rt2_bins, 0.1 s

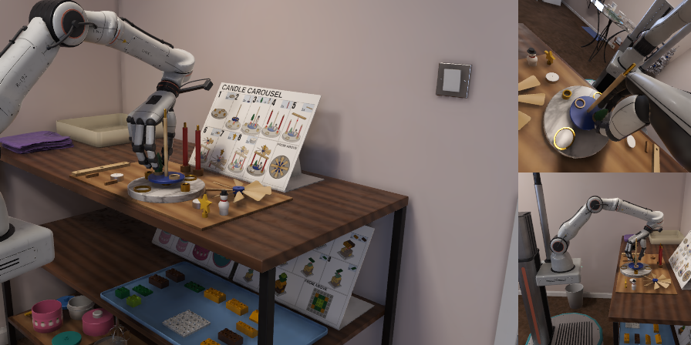R 568 -67 89, -4 -6 -100, -100 -3 4, 32, tips 21 40 177, 34 93 178, 9 93 178, -14 57 94, -30 55 84. Base. Camera -521 -1034 456, 83 49 -27, 51 -86 3

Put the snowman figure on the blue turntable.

0 128 128 132 128 128 128 193 128 126 128 128 130 128 128 130 128 128 128 128 128 128 128 128 128 128
